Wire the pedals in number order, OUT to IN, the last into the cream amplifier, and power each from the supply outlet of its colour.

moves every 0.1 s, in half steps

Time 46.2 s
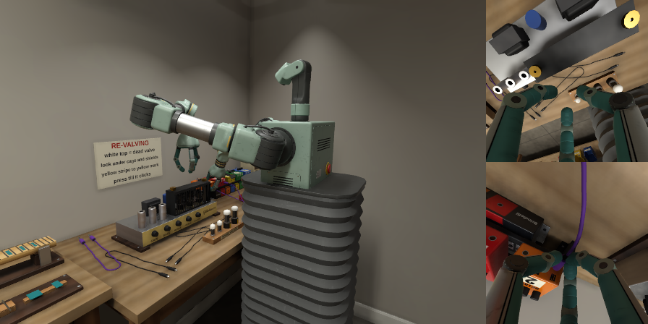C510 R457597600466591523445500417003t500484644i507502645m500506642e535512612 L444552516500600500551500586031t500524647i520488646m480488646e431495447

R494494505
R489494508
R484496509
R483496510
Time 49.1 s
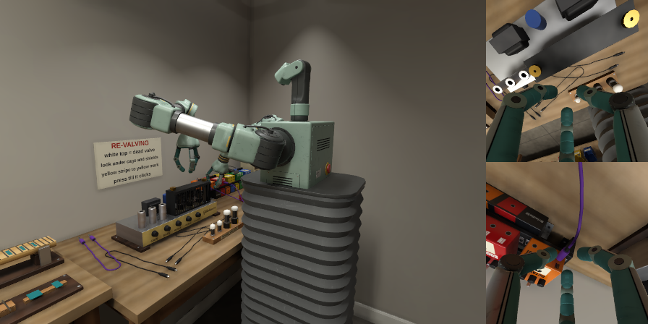C510 R462589599465591523445500416032t500476647i521512646m479512647e540508613 L444552516500600500551500586031t500524647i520488646m480488646e431495447

R564428519494496492500
R577430542493494488500
R586438561492492486500e593466520
R592452576490490483500e596474518
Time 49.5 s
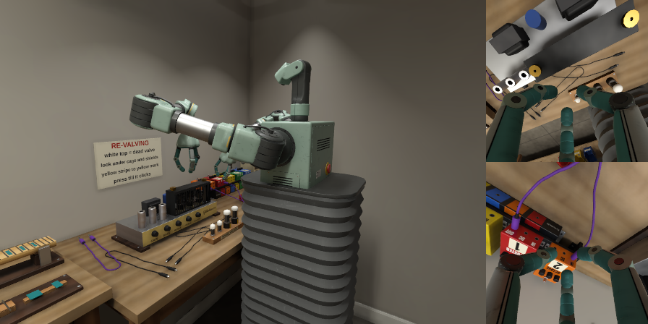C510 R474578606470594518448500414032t500476647i521512646m479512647e553501617 L444552516500600500551500586031t500524647i520488646m480488646e431495447

R596466585490490483500e595486516
R599486588490490483500e588500514
R599504588490492483500e580512513
R600524587491492482500e571526512
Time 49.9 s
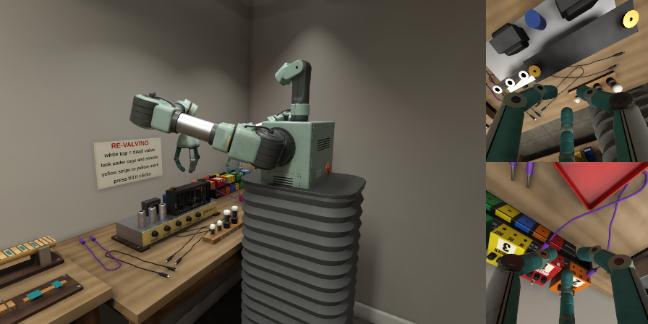C510 R490576621479597511453500412032t500476647i521512646m479512647e569500619 L444552516500600500551500586031t500524647i520488646m480488646e431495447

R599536586491492482500e561540512
R596546585491490482500
R595552584492490483500
R588556577494492485500e532544506
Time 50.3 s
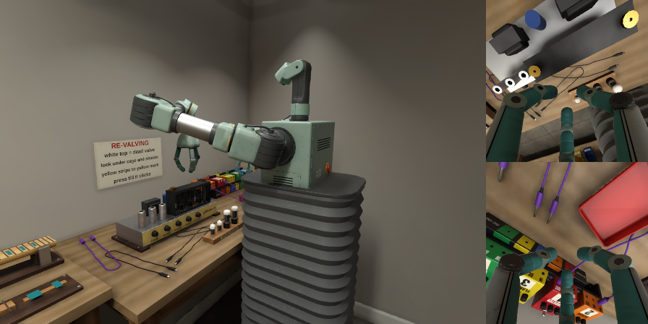C510 R506585635488599505458499409032t500476647i521512646m479512647e580506621 L444552516500600500551500586031t500524647i520488646m480488646e431495447

R579556568495492486500e524544505
R562552553496494488500
R546546538497496490500
R528534521
